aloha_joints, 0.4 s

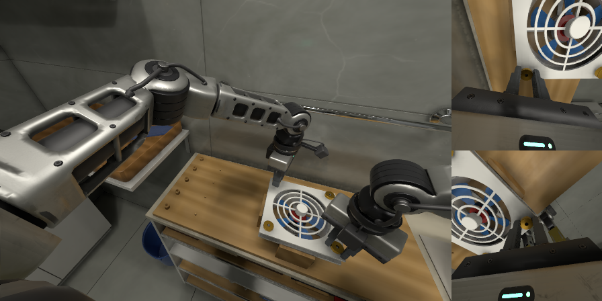R joints 103 41 -119 121 -92 67 -71, 357 -148 921, 0 0 -100, -51 -86 0, 24. L joints 96 5 -114 67 -74 70 134, 508 1 922, 0 -3 -100, -97 23 0, 23. Torso joints 443. Base. Camera 120 29 1327, 73 27 -63, 35 -94 0
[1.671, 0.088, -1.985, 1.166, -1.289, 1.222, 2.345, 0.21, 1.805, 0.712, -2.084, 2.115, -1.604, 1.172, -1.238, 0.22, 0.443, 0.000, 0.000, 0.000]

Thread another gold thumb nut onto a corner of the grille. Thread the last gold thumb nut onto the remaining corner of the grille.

[1.668, 0.080, -1.974, 1.159, -1.312, 1.254, 2.086, 0.17, 1.794, 0.710, -2.076, 2.110, -1.611, 1.179, -0.339, 0.17, 0.442, 0.000, 0.000, 0.000]
